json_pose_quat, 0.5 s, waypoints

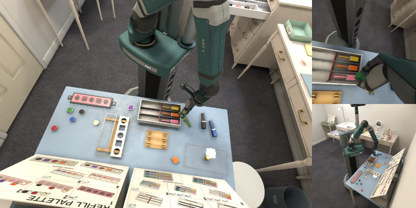R 186 357 894, 59 -8 -81, -81 -1 -59, 16, tips 15 31 124, 21 61 126, 4 63 125. Base. Camera 566 404 1599, -42 -23 -88, -60 79 9
{"arm": {"position": [0.186, 0.357, 0.894], "rotation": [0.190, -0.666, 0.678, -0.248], "gripper": 0.016, "thumb": [0.015, 0.031, 0.124], "index": [0.021, 0.061, 0.126], "middle": [0.004, 0.063, 0.125]}, "base": [0.000, 0.000, 0.000]}

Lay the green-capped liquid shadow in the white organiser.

{"arm": {"position": [0.269, 0.243, 0.904], "rotation": [-0.002, -0.836, 0.520, -0.174], "gripper": 0.001, "thumb": [0.015, 0.041, 0.121], "index": [0.020, 0.054, 0.123], "middle": [0.004, 0.060, 0.124]}}
